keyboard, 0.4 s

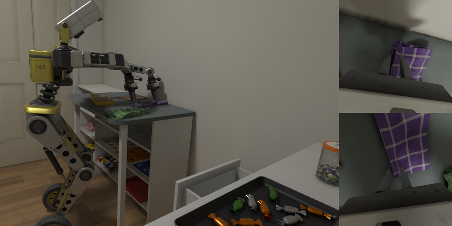R -237 305 1636, 24 97 0, 61 -15 -78, 24. L -87 305 1773, 26 97 0, 61 -16 -78, 24. Base. Camera 1142, 2 23 97, 100 -7 0

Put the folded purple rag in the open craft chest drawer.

R> d7 r38 w5 i4 q1 j4 z12 L> a3 r38 s5 i4 q1 j5 z12
